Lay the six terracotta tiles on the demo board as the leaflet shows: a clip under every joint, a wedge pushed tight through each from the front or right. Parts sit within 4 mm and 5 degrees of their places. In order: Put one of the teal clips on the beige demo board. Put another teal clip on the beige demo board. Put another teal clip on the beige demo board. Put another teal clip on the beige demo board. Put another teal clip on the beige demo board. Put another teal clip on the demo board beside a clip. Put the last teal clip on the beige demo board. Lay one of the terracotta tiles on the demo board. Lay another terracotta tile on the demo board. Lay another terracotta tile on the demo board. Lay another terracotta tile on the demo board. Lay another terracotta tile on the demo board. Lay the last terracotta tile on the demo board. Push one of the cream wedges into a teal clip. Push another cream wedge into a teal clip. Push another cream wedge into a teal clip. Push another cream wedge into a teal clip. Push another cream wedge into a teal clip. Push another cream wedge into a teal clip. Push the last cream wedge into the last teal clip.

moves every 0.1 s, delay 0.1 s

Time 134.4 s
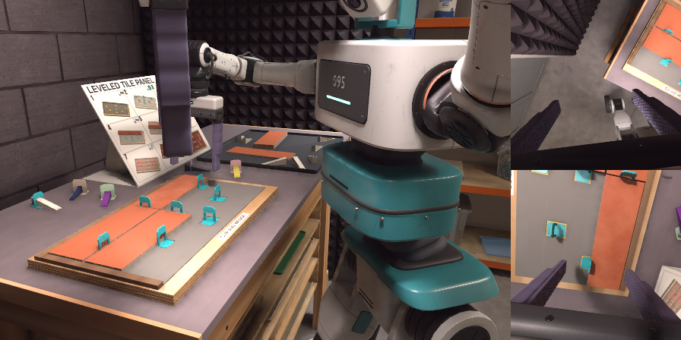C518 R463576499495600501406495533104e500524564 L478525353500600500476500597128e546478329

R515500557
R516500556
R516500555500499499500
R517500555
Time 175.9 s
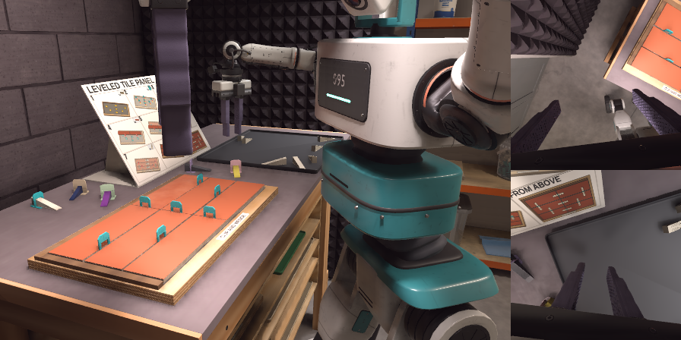C518 R480576588498600500579502561039e555519579 L478525353500600500476500597128e546477329

R502500557500527499500e488499501
R503500557501527499500e485499501
R503500557501527500500e481501501
R503500557501527500500
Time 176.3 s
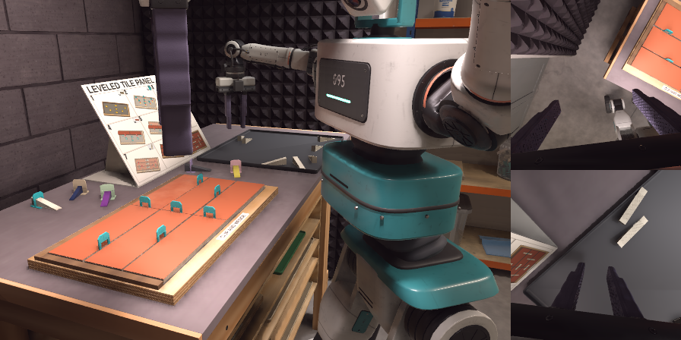C518 R482576610499600499596501528039e551519579 L478525353500600500476500597128e546477329

R503501551501524499500
R502504543502520499500
R501510531502514500500
R501514520502509500500
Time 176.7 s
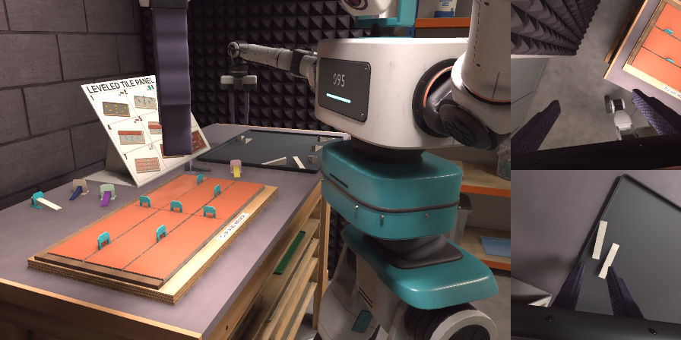C518 R485579632500600499600500491039e535520578 L478525353500600500476500597128e546477329

R499513510
R498510503501501500500
R499505501
hold
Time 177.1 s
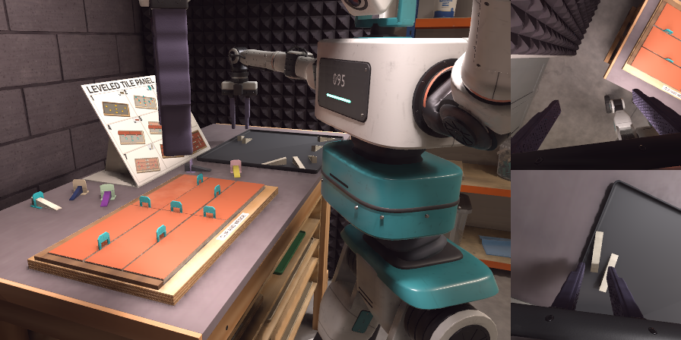C518 R485583635500600500599500487039e533520578 L478525353500600500476500597128e546477329

hold
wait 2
R499502500500500500481
R499505500
R499509499
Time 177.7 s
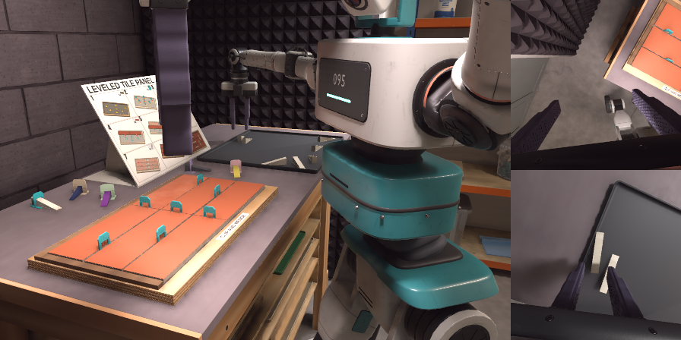C518 R484584635500600500599500487029e533520578 L478525353500600500476500597128e546477329

R499512499
R500513500
R500513500
R500510500
